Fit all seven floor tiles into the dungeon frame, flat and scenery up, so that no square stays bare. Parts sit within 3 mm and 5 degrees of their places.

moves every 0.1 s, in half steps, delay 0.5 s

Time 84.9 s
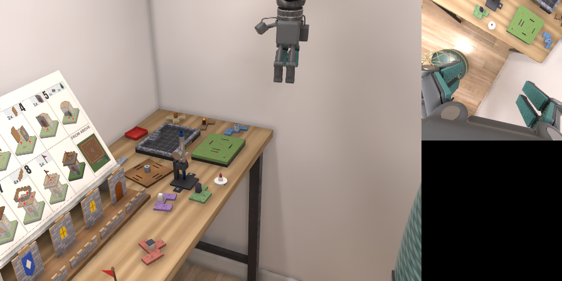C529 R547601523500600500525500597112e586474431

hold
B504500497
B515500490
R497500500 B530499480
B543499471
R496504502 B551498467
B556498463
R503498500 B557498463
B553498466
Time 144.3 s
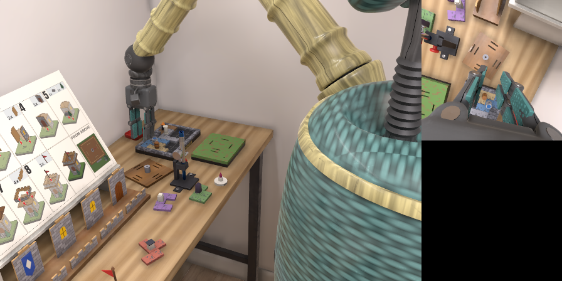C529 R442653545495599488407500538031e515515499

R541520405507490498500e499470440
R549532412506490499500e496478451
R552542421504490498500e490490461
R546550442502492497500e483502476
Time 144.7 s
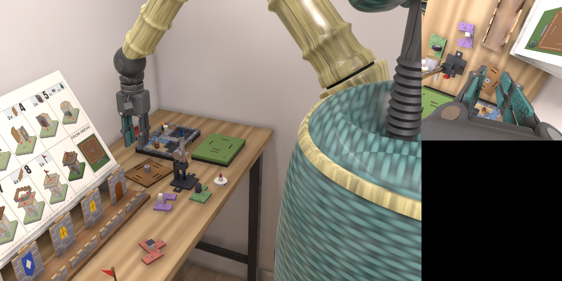C529 R442649523498600493404500530031e512504482

R535554459501496498500e476512489
R521552476500498500500
R511546489500498500500
R504536495
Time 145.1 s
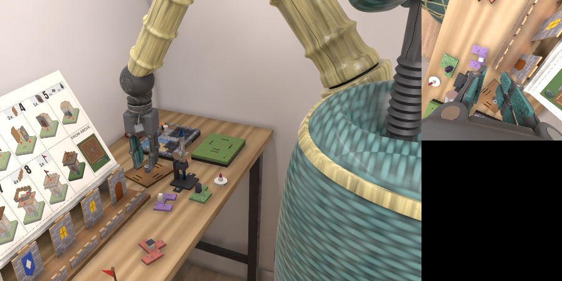C529 R452654502499600498402499522031e512498469

R501526498
R500514500
hold
hold
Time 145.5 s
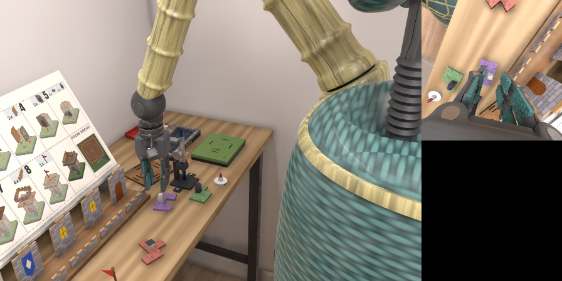C529 R459667494500600500402500518031e505501467

hold
hold
hold
hold
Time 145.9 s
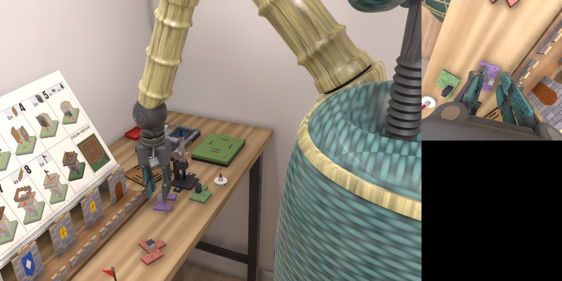C529 R459671494500600500402500518031e503504468

R498508499
R498516499
R497524500
R499528502
R500524500
R500518500500500500494
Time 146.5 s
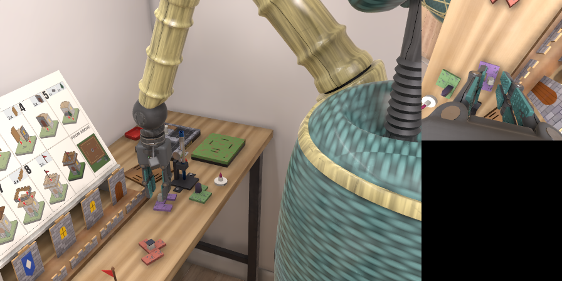C529 R459671494500600500402500518031e503504468

R501510498
R500504500
hold
R498500499500500500484
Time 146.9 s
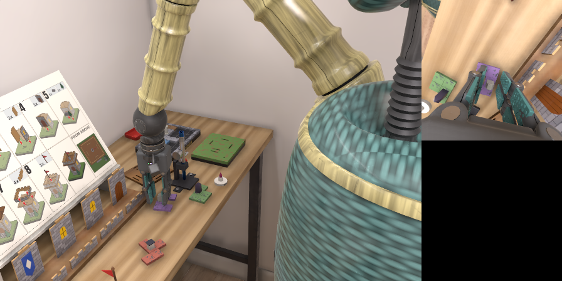C529 R458676494500600500402500518031e500507470

hold
hold
hold
hold
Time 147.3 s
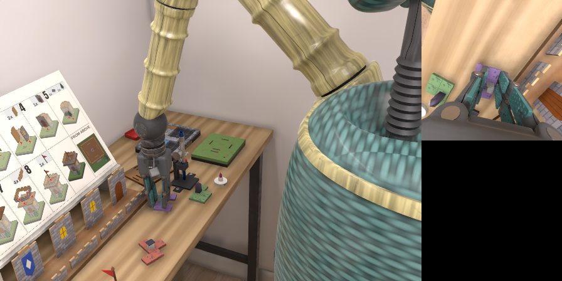C529 R458678494500600500402500518025e498509471

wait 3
R502500501
hold
R500500500
hold
hold
R504482498
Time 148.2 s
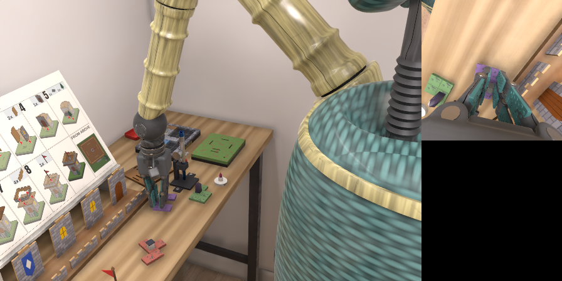C529 R458678494500600500402500518015e498509471

R512460494
R530440488
R552428482500502500500
R579426483500508500500e577430461
R603428489501516498500e587430461
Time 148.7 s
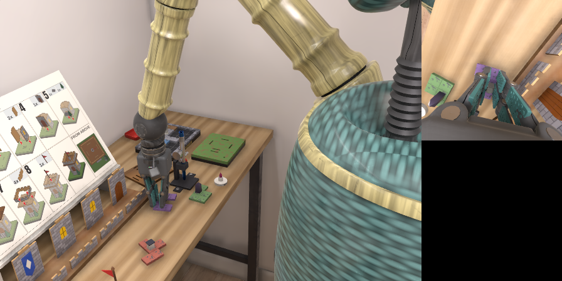C529 R458678494500600500402500518015e498509471

R608432511501528498500e591438475
R600438541498540499500e586452484
R577448573498550499500e565470495
R551454596500558497500
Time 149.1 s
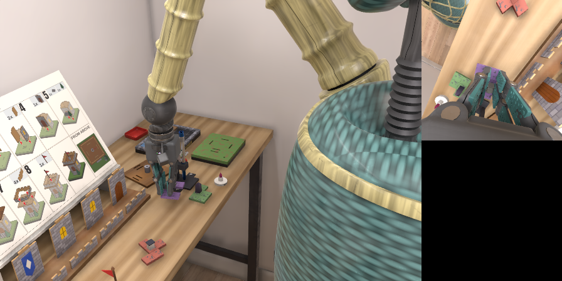C529 R467664491499600500402499520015e509499467

R526462607500558497500
R508472613501556498500
R494484617502556497500e463524522
R486496619501554498500e447534529
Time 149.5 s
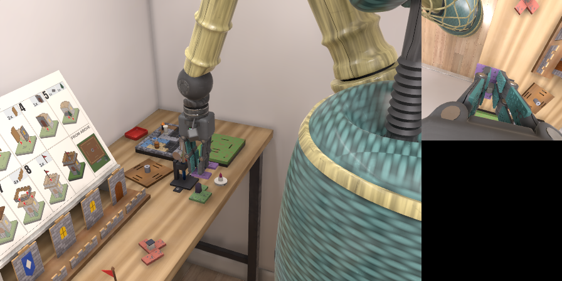C529 R491649499499600500412499548015e532484461

R477510617503552500500
R473520616503550500500
R470530616503550500500
R467538616503548500500
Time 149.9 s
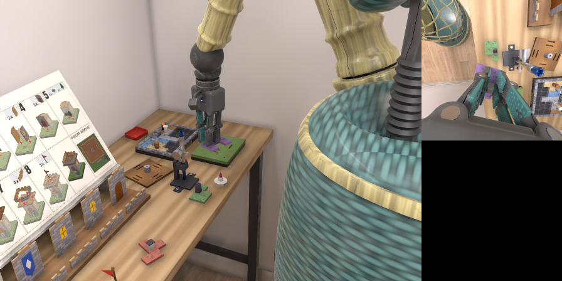C529 R495642520499600499436500577015e534484465

R462544613503546500500
R458548612502546501500e436586559
R455550612502546501500
R453552611503544500500
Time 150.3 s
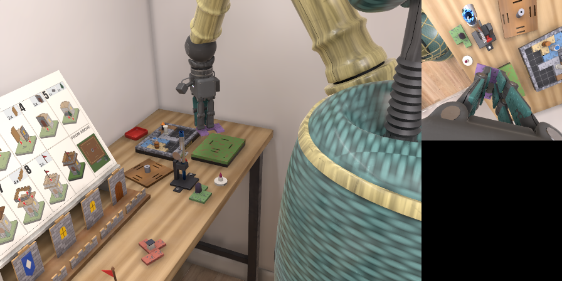C529 R490645546500600499471501596015e523493474

R453552605503542500500
R453550595502538501500
R461544576503530502500
R471540556504522501500
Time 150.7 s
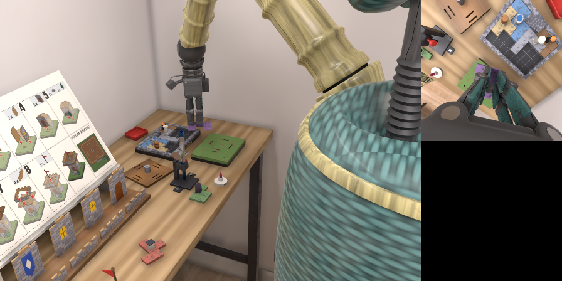C529 R482655571500600499506501600015e509510487

R482530532502512501500e482548519
R492520514502506501500e490528510
R498510503
hold
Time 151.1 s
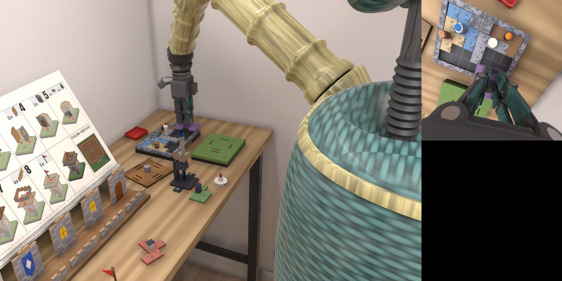C529 R472666593501600499536501593015e499532500

R498498499
hold
hold
hold
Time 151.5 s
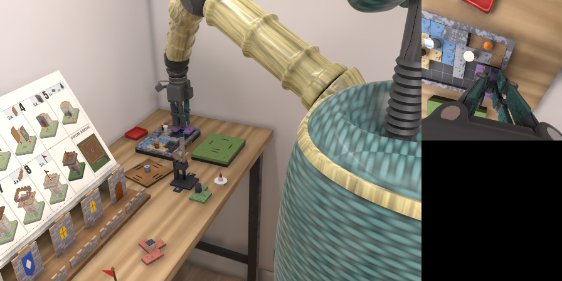C529 R469672600500600500544500590015e495543505

hold
hold
hold
hold
R501500496
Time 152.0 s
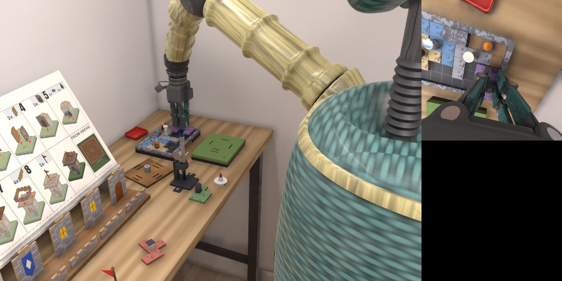C529 R469672600500600500544500590015e495543505

hold
R500502497
R500504500
R500508500
R500506500
R503506500
R503504500
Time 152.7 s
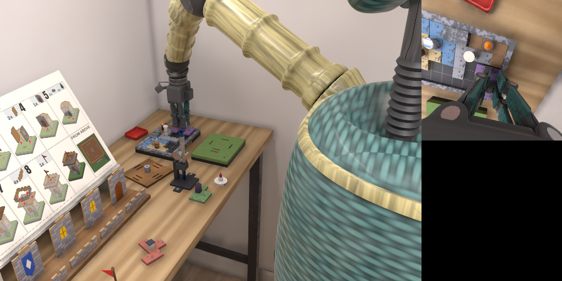C529 R469672599500600500544500590015e495543505

R500504500
R500502500
hold
hold
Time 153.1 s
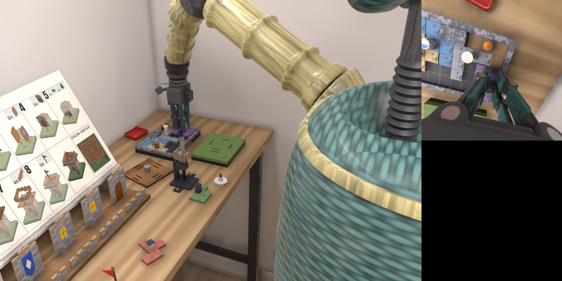C529 R469674600500600500544500590015e495544506

R501500498500500500510
R500500500500500500509
hold
hold
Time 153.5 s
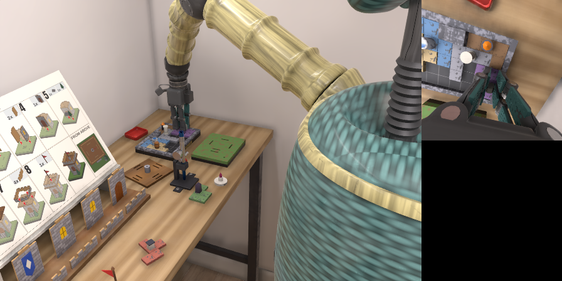C529 R469675600500600500544500590015e495545506

R501494498
R502476497
R507456495500502500500
R522446485500508500500
R541450471500518500500e509448472
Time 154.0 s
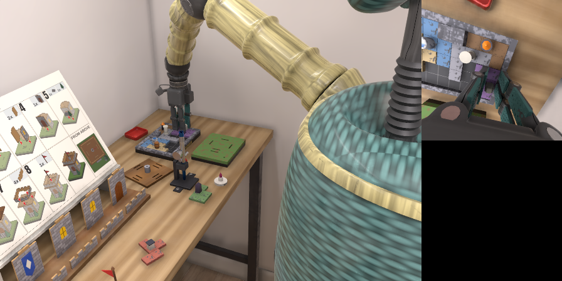C529 R469675600500600500544500590024e495545507

R563458453497530500500e512438461
R583466436496540502500e518432458
R590476421496548502500
R586482413496552502500
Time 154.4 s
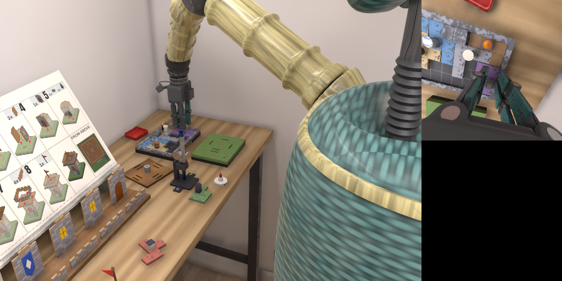C529 R470670599500600500544500590024e496541505

R575490404496554502500e512444449
R561496400498554503500e505454445
R543502397498554503500e499462443
R530506394496554502500e495468442
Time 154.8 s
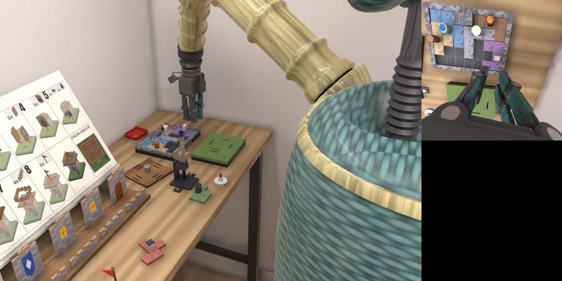C529 R486661588498600499566502575024e501524495

R516510393498554503500e489474440
R500514390498554506500e484478436
R483516385496554505500e479482430
R469516384498552503500e475486422
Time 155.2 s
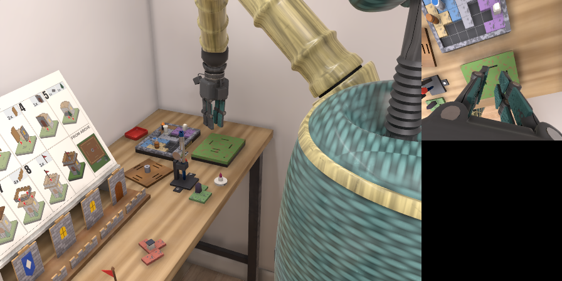C529 R501659567494600498590506543024e503512483

R458516385500550503500e470490415
R450516392500548503500e467496413
R451514410499540504500e471502424
R458514431499528504500
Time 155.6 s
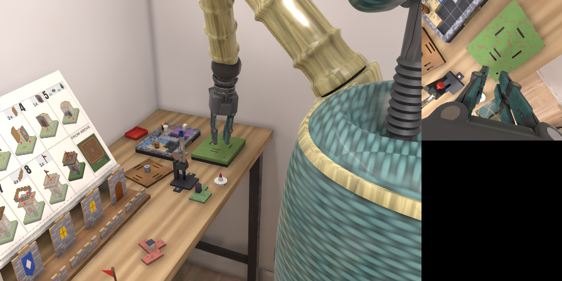C529 R503661546490600500599510508024e502508473

R474510459499516502500e494498472
R488506480499508502500e507494501
Re510494510
hold
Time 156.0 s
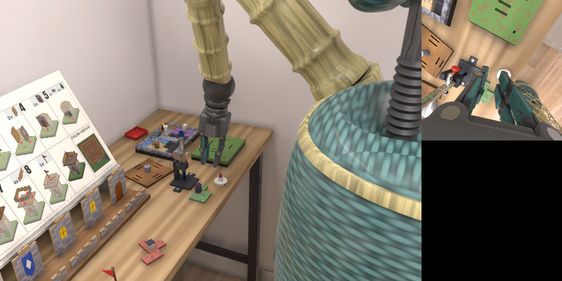C529 R493665518488599505593513465024e493506450

R498500499
R498500499
hold
hold
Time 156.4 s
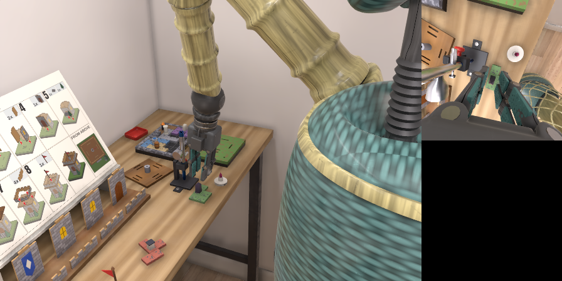C529 R488667511488599507588514455024e493505447

R501510498
R501522498
R500534500
R500538500
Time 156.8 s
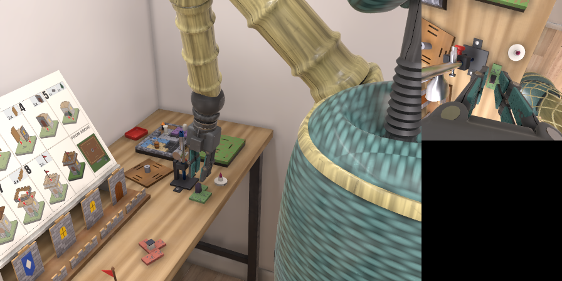C529 R487667510487599506588514455024e493505448

R500532500
R501524498
R500514497
R498506499
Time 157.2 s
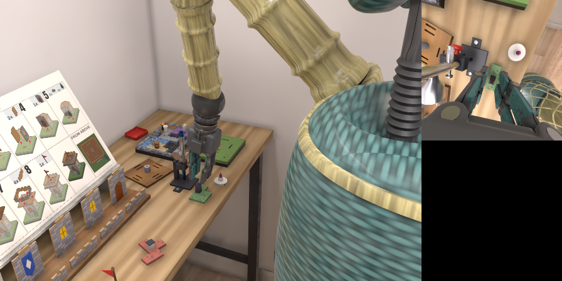C529 R488670510487599506588514455024e493506451

hold
hold
R500500500500500500485
hold
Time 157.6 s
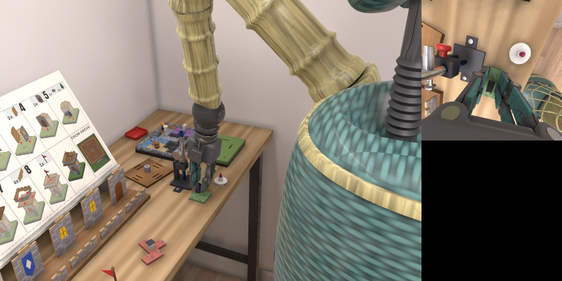C529 R488677510487599506588514455024e493509459

hold
R498502499
hold
hold
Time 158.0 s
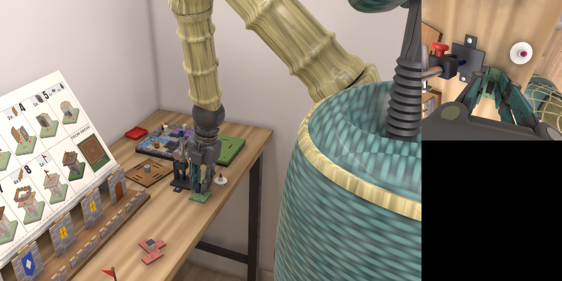C529 R488678510487599506588514455023e493510460

R500484500
R502466501500498500500
R507452508500490497500e503480454
R512448517500482497500e505480461
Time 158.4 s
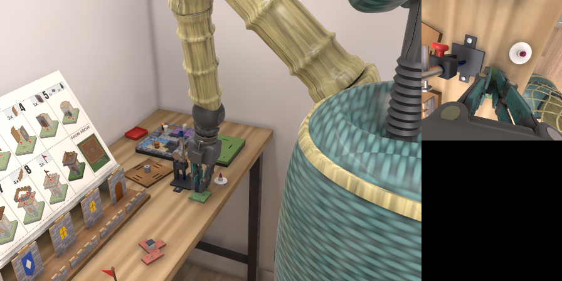C529 R488678510488599506588514455013e493509460

R520450533500468497500e517480488
R530454549498452496500e527480514
R533460559498440496500e533484536
R532464563498434496500e534486544
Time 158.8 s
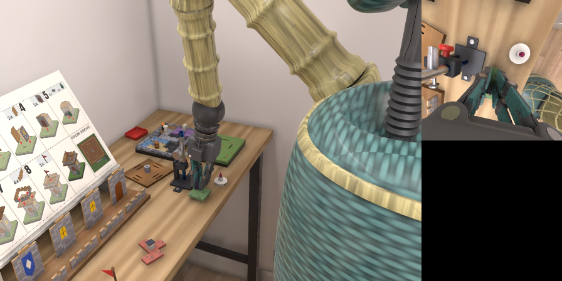C529 R488674511487599506589514456013e494507457

R527470562498430496500e533492549
R521474560498428496500
R514478557498428496500
R508482555500430497500
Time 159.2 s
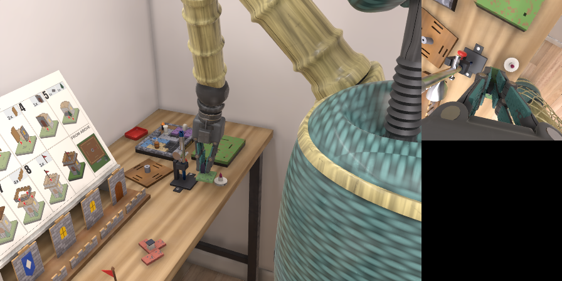C529 R492663517489599502597512479013e498503454

R500488551501430498500e521504542
R497490549500428497500e516506538
R490496545500430497500e518508539
R484500543501430498500e519510540
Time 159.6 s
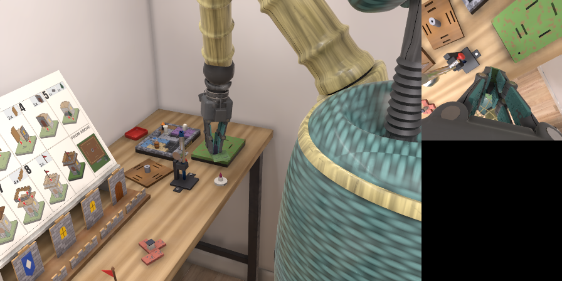C529 R498656531492600495595509531013e506500465

R479504540501430498500e516510541
R472506536500428500500e513512541
R464510533500428500500e510516539
R458514531499430502500e509520540
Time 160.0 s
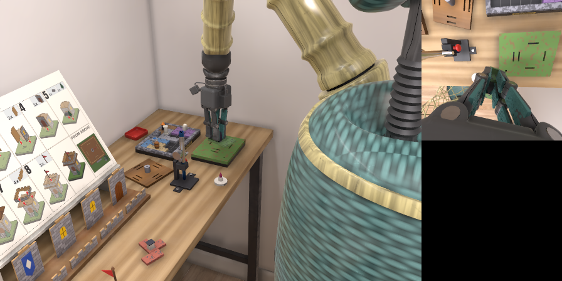C529 R499653543498600492564508576013e511501474

R452516529500430503500e508522539
R449520526500430503500e506526541
R440524521499428504500e501530541
R434524519498430503500e498534542
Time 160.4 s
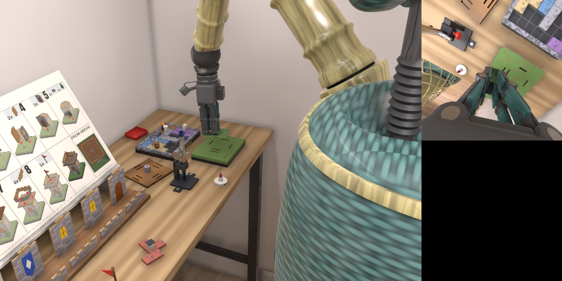C529 R494654553504600492508507599013e516504486

R432528515498432503500e496536540
R433530511499438504500
R443532508499450504500
R455532505498464503500
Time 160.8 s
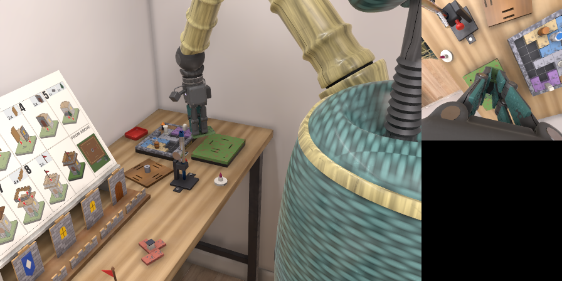C529 R484658559507600494461508592013e516509492

R473528502499478502500
R487522500
R497510498502496501500
R500502497
